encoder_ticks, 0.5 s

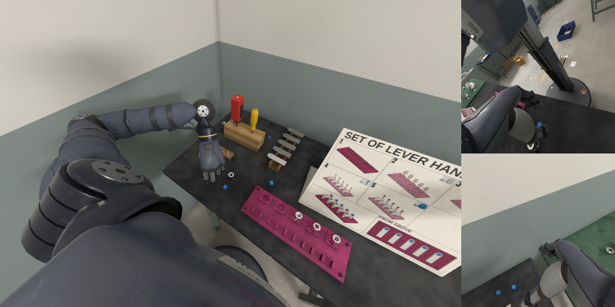R joints 52 62 -13 56 71 -71 36, 617 -614 1127, 38 57 -73, 70 -69 -17, 96, tips 15 -12 123, 21 106 124, 4 106 125, -13 107 122, -28 104 102. L joints 31 71 -40 123 110 -92 -88, 299 266 974, -1 0 -100, 68 73 0, 34, tips 15 -22 125, 24 -71 126, 6 -71 125, -10 -40 66, -21 -39 59. Torso joints 754. Base. Head 35 52. Camera 112 42 1458, 50 35 -79, 57 -82 0
2640,2757,1906,2686,2861,1240,2463,96,15,-12,123,21,106,124,4,106,125,-13,107,122,-28,104,102,2406,2858,1589,3447,3298,1004,1051,34,15,-22,125,24,-71,126,6,-71,125,-10,-40,66,-21,-39,59,754,0,0,2048,2446,2641

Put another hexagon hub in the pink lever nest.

2642,2755,1904,2683,2860,1240,2462,96,15,-12,123,21,106,124,4,106,125,-13,107,122,-28,104,102,2426,2804,1577,3405,3270,1004,1091,53,15,-12,125,24,-81,126,6,-81,125,-10,-40,66,-21,-39,59,754,0,0,2047,2446,2641
